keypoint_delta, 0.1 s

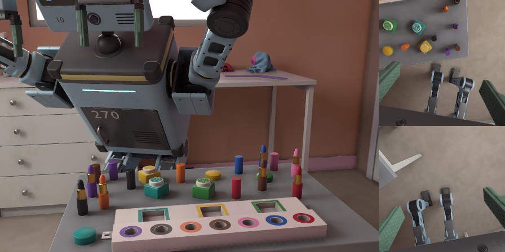R -463 44 904, 0 100 0, -98 0 22, 110. L -163 18 791, 0 100 0, -98 0 22, 110. Base. Camera 346, 0 25 97, 100 1 0

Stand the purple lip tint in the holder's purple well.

R500500500 L500505499
